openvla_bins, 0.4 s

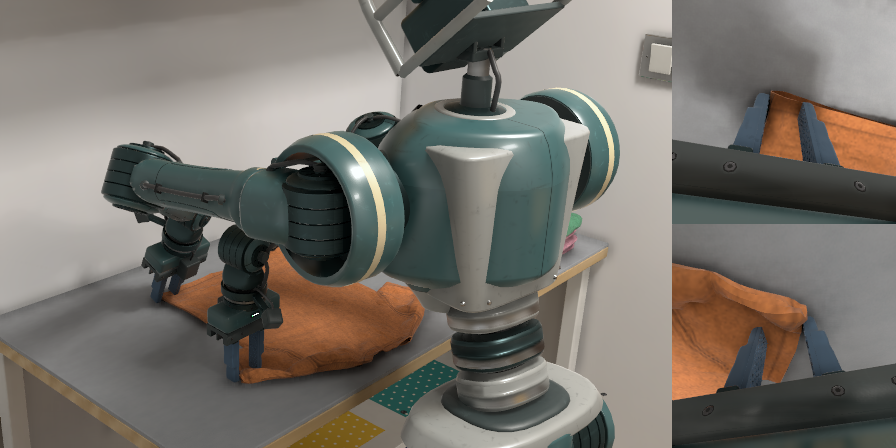R -144 225 1455, -4 90 43, -67 29 -68, 37. L -310 122 1689, -31 71 63, 66 -31 68, 30. Base. Camera 1545, 4 -93 -37

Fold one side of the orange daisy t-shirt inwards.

132 127 132 128 128 128 55 132 127 132 129 129 127 37 128 128 128
